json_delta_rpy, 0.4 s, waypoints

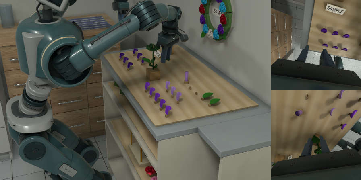R 501 -68 121, -7 12 -99, -84 -54 -1, 26. L 445 323 180, 0 0 -100, -5 -100 0, 46. Base. Camera -158 -1390 713, 32 83 -45, 93 -37 -2

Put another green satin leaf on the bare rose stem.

{"right": {"position": {"x": -10.6, "y": 20.4, "z": -7.3}, "rotation": {"roll": 1.6, "pitch": 1.2, "yaw": 0.0}, "grip": 0.22}, "left": {"position": {"x": -0.2, "y": 0.2, "z": 0.2}}}
